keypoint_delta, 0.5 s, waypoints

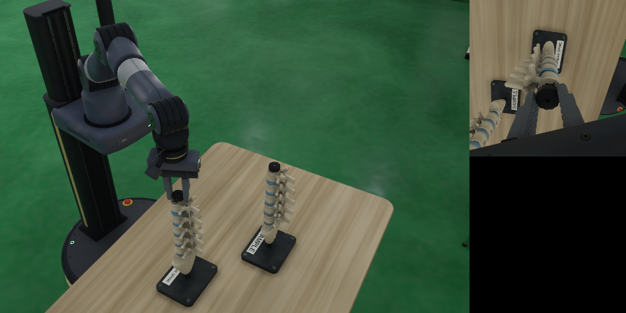R -137 756 786, 0 100 0, -100 0 10, 28. Base. Camera 1089, 0 63 77, 100 0 0

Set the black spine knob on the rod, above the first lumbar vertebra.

R500500501465500467535500529 B500500500
